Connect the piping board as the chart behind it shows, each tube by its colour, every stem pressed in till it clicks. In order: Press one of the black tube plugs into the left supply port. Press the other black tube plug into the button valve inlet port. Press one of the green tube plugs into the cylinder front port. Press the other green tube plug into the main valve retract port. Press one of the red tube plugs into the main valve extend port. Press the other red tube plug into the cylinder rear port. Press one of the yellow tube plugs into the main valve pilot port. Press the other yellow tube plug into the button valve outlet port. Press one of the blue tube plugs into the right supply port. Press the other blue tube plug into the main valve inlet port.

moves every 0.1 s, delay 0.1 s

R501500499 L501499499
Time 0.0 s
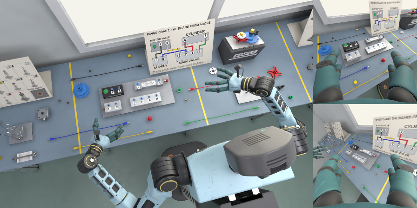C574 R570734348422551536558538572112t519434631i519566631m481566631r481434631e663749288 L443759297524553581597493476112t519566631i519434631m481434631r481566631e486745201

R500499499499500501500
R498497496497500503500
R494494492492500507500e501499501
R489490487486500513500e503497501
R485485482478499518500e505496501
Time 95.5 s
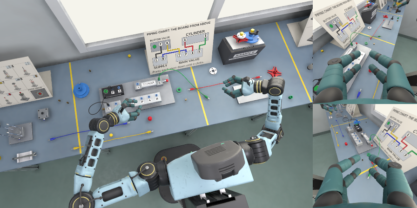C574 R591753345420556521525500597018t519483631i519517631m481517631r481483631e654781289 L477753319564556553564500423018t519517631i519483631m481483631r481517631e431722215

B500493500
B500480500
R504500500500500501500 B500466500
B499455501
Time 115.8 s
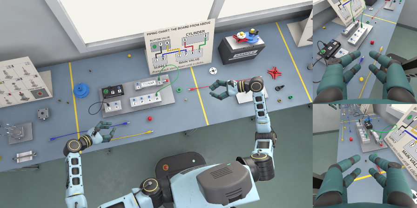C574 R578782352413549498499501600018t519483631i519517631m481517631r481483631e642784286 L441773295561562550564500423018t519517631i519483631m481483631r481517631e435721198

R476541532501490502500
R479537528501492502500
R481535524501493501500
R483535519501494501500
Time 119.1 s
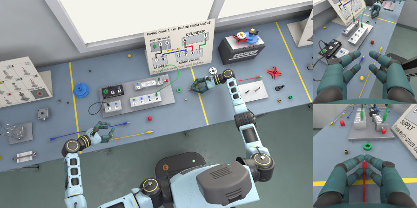C574 R563818369413546484482500598000t519492631i519505631m481508631r481489632e618774304 L441773295561562550564500423018t519517631i519483631m481483631r481517631e435721198

Rt500506498i500491496m500490496r500513495
R501500499t500508496i500488494m500487494r500515493
R501496499
R501489499t500507497r500514494
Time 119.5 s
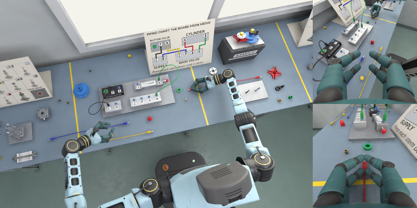C574 R563818369413546484482500598000t519493631i519505631m481508631r481490632e618774304 L441773295561562550564500423018t519517631i519483631m481483631r481517631e435721198

R501473499
R501462499
R501469498r500514494
R501483498
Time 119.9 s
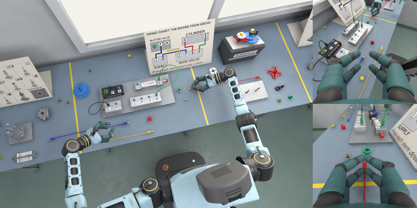C574 R563809369413546484482500598000t519493630i519505631m481508631r481490631e622776302 L441773295561562550563500423018t519517631i519483631m481483631r481517631e435721198

hold
hold
hold
hold
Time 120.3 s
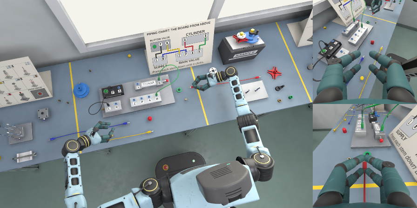C574 R563807369413546484482500598000t519493630i519505631m481508631r481490631e622776302 L441773295561562550563500423018t519517631i519483631m481483631r481517631e435721198

R490495491503498500500
R478491482506496500500
R464486470515492500500
R456483462523487500500
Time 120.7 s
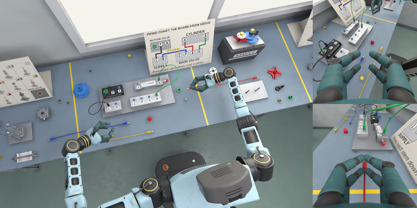C574 R558805366413547484479495598000t519493630i519505631m481508631r481491631e622778300 L441773295561562550563500423018t519517631i519483631m481483631r481517631e435721198

R450481455530482500500 L501499499
R448480452534478500500
R450481451536477499500
R454482453536477499500
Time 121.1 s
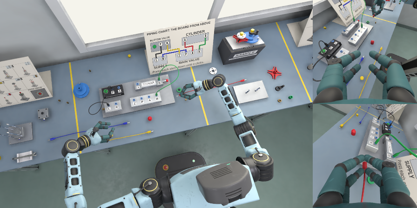C574 R537798348419556485456457579000t519493630i519505631m481508631r481491631e620786293 L441773295561562550563500423018t519517631i519483631m481483631r481517631e435721198

R456484453536476498500
R456484453537475498500
R456485454537475497500
R457485456536477496500
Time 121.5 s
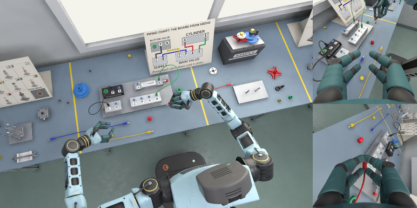C574 R523793334424564489438434543000t519493630i519505631m481508631r481490631e618787292 L441773295561562550563500423018t519517631i519483631m481483631r481517631e435721198

R457485456535478494500
R456484456535479493500
R453483453535479490500
R450482453535479487500
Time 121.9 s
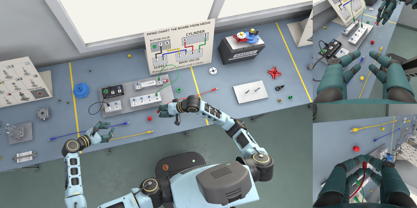C574 R507788319432573500427432494000t519493630i519505631m481508631r481490631e610784296 L441773295561562550563500423018t519517631i519483631m481483631r481517631e435721198

R451482463533481485500
R457484481530483483500
R477491514526486482500
R497499543522488482500
